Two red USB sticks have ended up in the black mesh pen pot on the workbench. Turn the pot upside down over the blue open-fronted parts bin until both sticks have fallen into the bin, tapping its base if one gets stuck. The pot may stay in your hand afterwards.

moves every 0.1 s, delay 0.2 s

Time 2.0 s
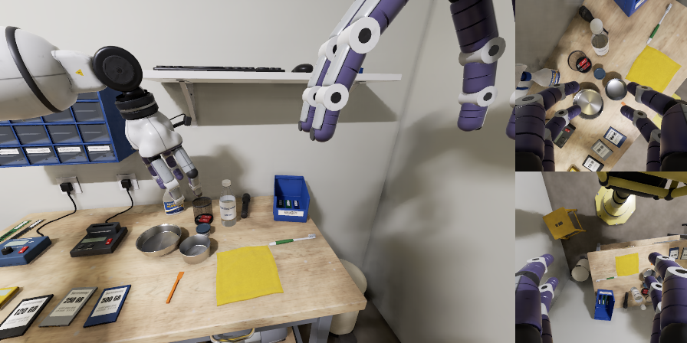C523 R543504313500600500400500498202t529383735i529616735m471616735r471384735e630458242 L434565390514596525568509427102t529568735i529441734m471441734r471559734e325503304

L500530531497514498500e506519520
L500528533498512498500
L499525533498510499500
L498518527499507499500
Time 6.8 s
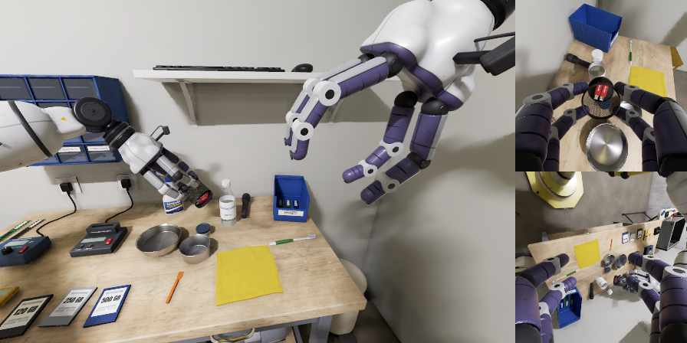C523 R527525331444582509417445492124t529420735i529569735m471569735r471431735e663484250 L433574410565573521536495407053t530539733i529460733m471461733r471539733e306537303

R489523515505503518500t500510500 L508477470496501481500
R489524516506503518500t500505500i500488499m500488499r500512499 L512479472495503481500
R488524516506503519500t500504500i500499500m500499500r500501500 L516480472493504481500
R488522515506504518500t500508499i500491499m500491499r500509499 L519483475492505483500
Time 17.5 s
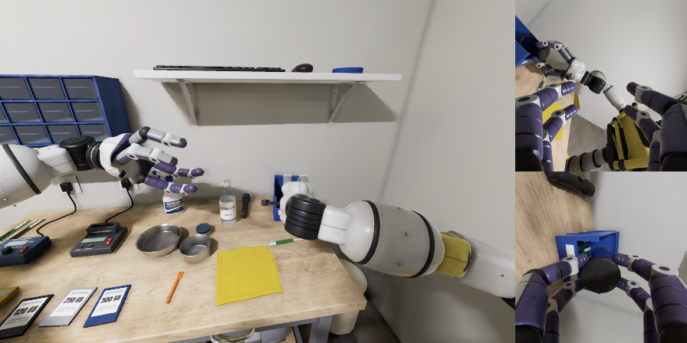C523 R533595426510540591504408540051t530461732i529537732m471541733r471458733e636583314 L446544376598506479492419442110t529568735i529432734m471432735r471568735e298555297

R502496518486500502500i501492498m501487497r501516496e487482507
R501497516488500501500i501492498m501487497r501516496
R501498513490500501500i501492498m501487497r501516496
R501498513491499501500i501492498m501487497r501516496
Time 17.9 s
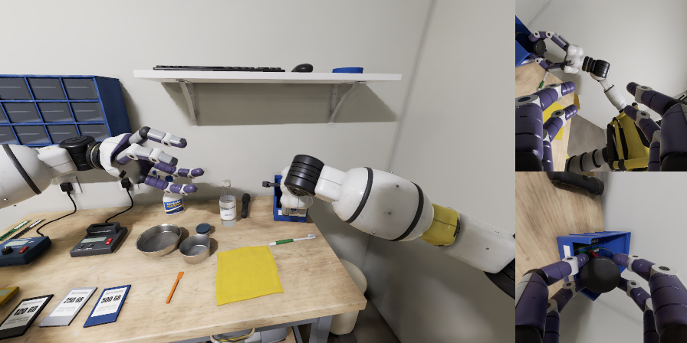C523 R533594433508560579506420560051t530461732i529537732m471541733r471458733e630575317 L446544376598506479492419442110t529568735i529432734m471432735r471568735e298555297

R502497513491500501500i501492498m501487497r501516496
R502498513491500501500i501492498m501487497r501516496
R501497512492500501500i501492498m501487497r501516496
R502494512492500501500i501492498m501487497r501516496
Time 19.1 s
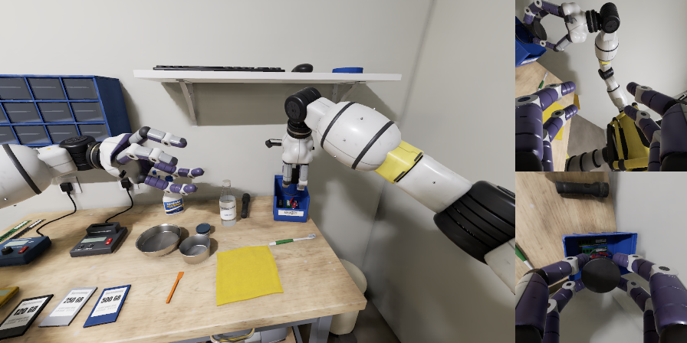C523 R535581442504590544509456589051t529461733i529537732m471541733r471458733e603552324 L446544376598506479492419442110t529568735i529432734m471432735r471568735e298555297

R500483495498501499500i501492498m501487497r501516496
R499490497i501492498m501487497r501516496
R500495499i501492498m501487497r501516496
Ri501492498m501487497r501516496
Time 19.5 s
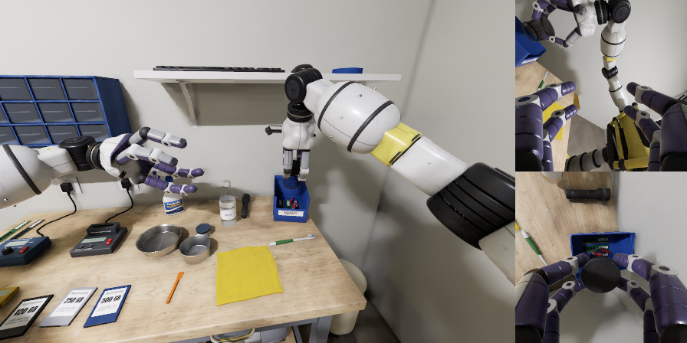C522 R534569439504593537509463592051t530461733i529537732m471541733r471459733e596543324 L446544376598506479492419442110t529568735i529432734m471432735r471568735e298555298

R500499500500500500500i501492498m501487497r501516496
Ri501492498m501487497r501516496
Ri501492498m501487497r501516496
Ri501492498m501487497r501516496
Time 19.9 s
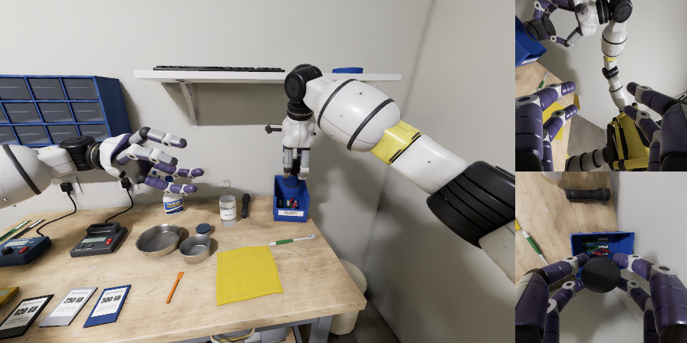C522 R534568439504593537509462592051t530461733i529537732m471541733r471459733e595542323 L446544376598506479493419442110t529568735i529432734m471432735r471568735e298555297

Ri501492498m501487497r501516496
Ri501492498m501487497r501516496
Ri501492498m501487497r501516496
Ri501492498m501487497r501516496
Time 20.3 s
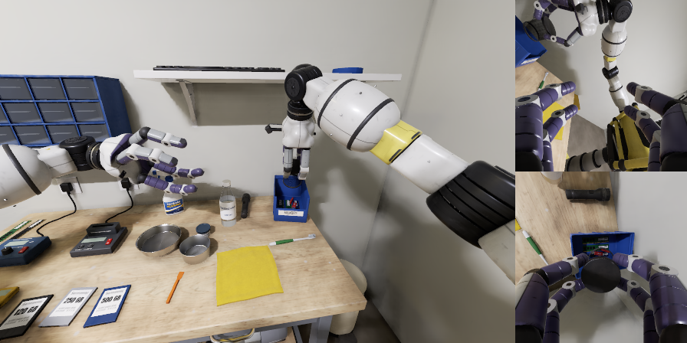C523 R534569439504593537509463592051t530461733i529537732m471541733r471459733e595542323 L446544376598506479493419442110t529568735i529432734m471432735r471568735e298555297

Ri501492498m501487497r501516496
Ri501492498m501487497r501516496
Ri501492498m501487497r501516496
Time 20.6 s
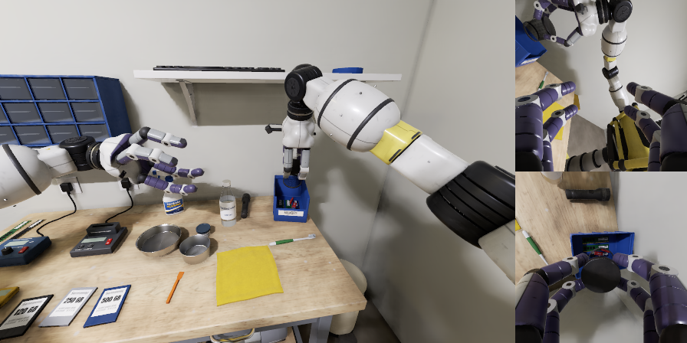C523 R534569439504593537509463592051t530461733i529537732m471541733r471459733e595542323 L446544376598506479493419442110t529568735i529432734m471432735r471568735e298555297

Ri501492498m501487497r501516496
Ri501492498m501487497r501516496
Ri501492498m501487497r501516496
Ri501492498m501487497r501516496
Ri501492498m501487497r501516496
Ri501492498m501487497r501516496
Ri501492498m501487497r501516496
Ri501492498m501487497r501516496
Ri501492498m501487497r501516496
Ri501492498m501487497r501516496
Ri501492498m501487497r501516496
Ri501492498m501487497r501516496
Ri501492498m501487497r501516496
Ri501492498m501487497r501516496
Ri501492498m501487497r501516496
Ri501492498m501487497r501516496
Ri501492498m501487497r501516496
Ri501492498m501487497r501516496
Ri501492498m501487497r501516496
Ri501492498m501487497r501516496
Ri501492498m501487497r501516495
Ri501492498m501487497r501516495
Ri501492498m501487497r501516496
Ri501492498m501487497r501516496
Ri501492498m501487497r501516496
Ri501492498m501487497r501516496
Ri501492498m501487497r501516496
Ri501492498m501487497r501516496
Ri501492498m501487498r501516496
Ri501492498m501487498r501516496
Ri501491498m501487497r501516496
Ri501491498m501487497r501516496
Ri501491498m501487497r501516496
Ri501491498m501487497r501516496
Ri501491498m501487497r501516496
Ri501491498m501487497r501516496
Ri501491498m501487497r501516496
Ri501491498m501487497r501516496
Ri501491498m501487497r501516496
Ri501491498m501487497r501516496
Ri501491498m501487497r501516496
Ri501491497m501487497r501516496
Ri501491497m501487497r501516496
Ri501491497m501487497r501516496
Ri501491498m501487497r501516496
Ri501491498m501487497r501516496
Ri501491498m501487497r501516496
Ri501491497m501487497r501516496
Ri501491497m501487497r501516496
Ri501491497m501487497r501516496
Ri501491498m501487497r501516496
Ri501491498m501487497r501516496
Ri501491498m501487497r501516496
Ri501491498m501487497r501516496
Ri501491497m501487497r501516496
Ri501491497m501487497r501516496
Ri501491497m501487497r501516496
Ri501491498m501487497r501516496
Ri501491498m501487497r501516496
Ri501491498m501487497r501516496
Ri501491497m501487497r501516496
Ri501491497m501487497r501516496
Ri501491497m501487497r501515496
Ri501491498m501487497r501516496
Ri501491498m501487497r501516496
Ri501491498m501487497r501516496
Ri501491497m501487497r501515496
Ri501491497m501487497r501515496
Ri501491497m501487497r501515496
Ri501491498m501487497r501516496
Ri501491498m501487497r501516496
Ri501491498m501487497r501515496
Ri501491497m501487497r501515496
Ri501491497m501487497r501515496
Ri501491497m501487497r501515496
Ri501491498m501487497r501515496
Ri501491498m501487497r501515496
Ri501491498m501487497r501515496
Ri501491497m501487497r501515496
Ri501491497m501487497r501515496
Ri501491497m501487497r501515496
Ri501491498m501487497r501515496
Ri501491498m501487497r501515496
Ri501491498m501487497r501515496
Ri501491497m501487497r501515496
Ri501491497m501487497r501515496
Ri501491497m501487497r501515496
Ri501491498m501487497r501515496
Ri501491498m501487497r501515496
Ri501491498m501487497r501515496
Ri501491497m501487497r501515496
Ri501491497m501487497r501515496
Ri501491497m501487497r501515496
Ri501491497m501487496r501515496
Ri501491497m501487496r501515496
Ri501491498m501487497r501515496
Ri501491498m501487497r501515496
Ri501491498m501487497r501515496
Ri501491497m501487497r501515496
Ri501491497m501487497r501515496
Ri501491498m501487497r501515496
Ri501491498m501487497r501515496
Ri501491498m501487497r501515496
Ri501491497m501487497r501515496
Ri501491497m501487497r501515496
Ri501491497m501487497r501515496
Ri501491498m501487497r501515496
Ri501491498m501487497r501515496
Ri501491498m501487497r501515496
Ri501491497m501487497r501515496
Ri501491497m501487497r501515496
Ri501491497m501487497r501515496
Ri501491498m501487497r501515496
Ri501491498m501487497r501515496
Ri501491498m501487497r501515496
Ri501491497m501487497r501515496
Ri501491497m501487497r501515496
Ri501491497m501487497r501515496
Ri501491498m501487497r501515496
Ri501491498m501487497r501515496
Ri501491498m501487497r501515496
Ri501491497m501487497r501515496
Ri501491497m501487497r501515496
Ri501491497m501487497r501515496
Ri501491498m501487497r501515496
Ri501491498m501487497r501515496
Ri501491498m501487497r501515496
Ri501491497m501487497r501515496
Ri501491497m501487497r501515496
Ri501491497m501487497r501515496
Ri501491497m501487497r501515496
Ri501491498m501487497r501515496
Ri501491498m501487497r501515496
Ri501491498m501487497r501515496
Ri501491497m501487497r501515496
Ri501491497m501487497r501515496
Ri501491497m501487497r501515496
Ri501491497m501487497r501515496
Ri501491498m501487497r501515496
Ri501491498m501487497r501515496
Ri501491498m501487497r501515496
Ri501491497m501487497r501515496
done
